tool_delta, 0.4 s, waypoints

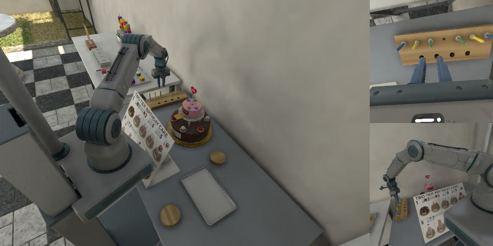R -119 737 1106, 0 100 0, 89 0 46, 21. Base. Camera 882, 4 70 71, 100 -6 0

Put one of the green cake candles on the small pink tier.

R515498518500500500500 B500500500
